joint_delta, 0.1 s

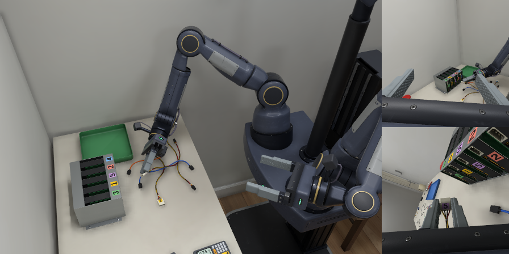R joints 20 53 1 103 94 57 74, 558 -111 881, 54 82 -18, 35 -42 -84, 20. L joints 45 -24 -2 133 74 81 44, 332 230 1182, 73 -68 -7, -67 -71 -23, 110. Torso joints 495. Camera 648 693 1845, -22 -69 -69, -95 30 0

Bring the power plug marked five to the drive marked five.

R516519522499566500521490
